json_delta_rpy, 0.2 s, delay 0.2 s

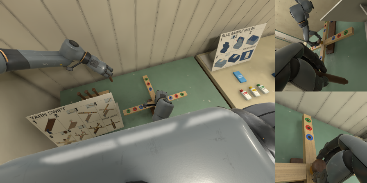R 328 -203 119, 1 0 -100, 88 -47 1, 26, tips 17 26 123, 26 69 125, 6 69 125, -14 63 121. L 531 72 238, 21 -30 -93, 72 69 -5, 8, tips 18 -35 122, 25 -59 124, 6 -61 124, -13 -56 121. Base. Head -14 64. Camera 110 -14 791, 42 -11 -90, -25 -97 0

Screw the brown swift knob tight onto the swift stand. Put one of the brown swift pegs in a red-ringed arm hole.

{"right": {"position": {"x": 5.7, "y": -2.6, "z": -1.1}, "grip": 0.24, "thumb": {"thumb_x": -2.9, "thumb_y": -20.2, "thumb_z": 5.3}, "index": {"index_x": 0.9, "index_y": 13.1, "index_z": 2.9}, "middle": {"middle_x": 0.0, "middle_y": 7.1, "middle_z": 1.8}, "ring": {"ring_x": 0.3, "ring_y": 1.1, "ring_z": 0.0}}, "left": {"grip": 0.00, "index": {"index_x": -0.1, "index_y": -1.6, "index_z": 0.7}}}
